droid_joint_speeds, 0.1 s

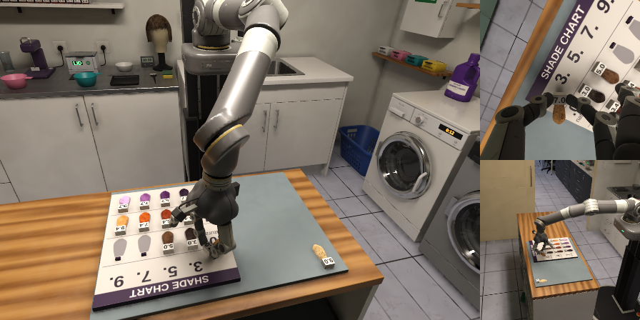R joints -14 79 -46 62 32 66 104, 749 -137 88, 0 -11 -99, -89 -45 5, 21, tips 0 -24 176, 30 106 171, 0 20 178, -30 107 171. Torso joints 968. Base. Camera 1218 -208 617, -81 24 -53, 26 97 4

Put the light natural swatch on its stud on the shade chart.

[0.35, -0.22, 0.37, 0.19, -0.23, -0.32, -1.22, 0.96, 0.000, 0.000, 0.000, 0.000, -0.021, 0.014, 0.000, 0.000, 0.000, 0.000, -0.015, 0.009, -0.001, 0.000, 0.000, 0.00]
